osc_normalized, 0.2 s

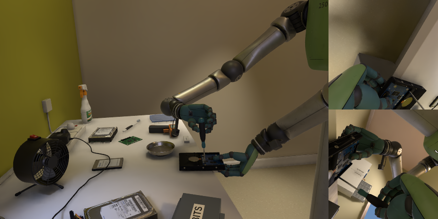R 584 -20 136, 29 95 -10, -96 29 2, 13, tips 14 30 126, 21 58 125, 4 58 123, -12 66 122, -27 70 109. L 527 -25 4, 84 -54 -6, -4 -18 98, 10, tips 16 -30 126, 22 -57 124, 4 -54 121, -12 -53 120, -28 -62 109. Camera 878 607 373, -25 -94 -24, -96 27 -4

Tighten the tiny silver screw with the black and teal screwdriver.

[0.006, -0.005, 0.001, 0.000, 0.000, 0.000, 1.00, 0.000, 0.000, 0.000, 0.000, 0.000, 0.000, 0.000, 0.000, 0.000, 0.000, 0.000, 0.000, 0.000, 0.000, 0.000, 0.000, 0.000, 0.000, 0.000, 0.000, 0.000, 1.00, 0.000, 0.000, 0.000, 0.000, 0.000, 0.000, 0.000, 0.000, 0.000, 0.000, 0.000, 0.000, 0.000, 0.000, 0.000]
